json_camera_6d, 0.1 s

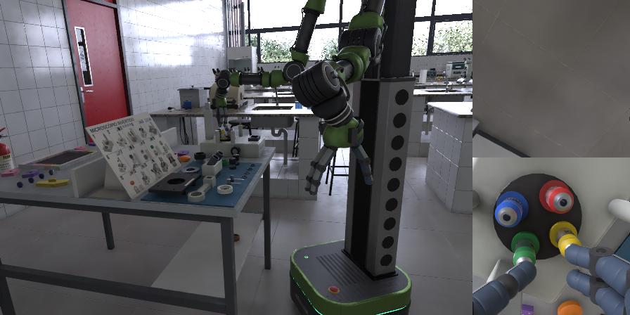R -80 -179 1698, 3 99 13, 37 11 -92, 24, tips 0 -21 145, 12 20 146, -12 20 146. L 240 58 734, 4 96 27, 97 -11 23, 126, tips 0 75 145, 12 -74 147, -12 -74 147. Base. Camera 438, -4 -96 -27
{"right": {"position": [-0.080, -0.179, 1.698], "rotation": [0.930, -0.070, 0.360, 0.366, 0.111, -0.924], "gripper": 0.024, "thumb": [0.000, -0.021, 0.145], "index": [0.012, 0.020, 0.146], "middle": [-0.012, 0.020, 0.146]}, "left": {"position": [0.240, 0.058, 0.734], "rotation": [-0.253, -0.252, 0.934, 0.967, -0.107, 0.233], "gripper": 0.126, "thumb": [0.000, 0.075, 0.145], "index": [0.012, -0.074, 0.147], "middle": [-0.012, -0.074, 0.147]}, "base": [0.000, 0.000, 0.000]}

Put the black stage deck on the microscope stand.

{"right": {"position": [-0.089, -0.176, 1.715], "rotation": [0.913, -0.035, 0.406, 0.402, -0.082, -0.912], "gripper": 0.024, "thumb": [0.000, -0.020, 0.145], "index": [0.012, 0.019, 0.146], "middle": [-0.012, 0.020, 0.146]}, "left": {"position": [0.240, 0.058, 0.734], "rotation": [-0.253, -0.251, 0.934, 0.967, -0.108, 0.233], "gripper": 0.126, "thumb": [0.000, 0.075, 0.145], "index": [0.012, -0.074, 0.147], "middle": [-0.012, -0.074, 0.147]}, "base": [0.000, 0.000, 0.000]}
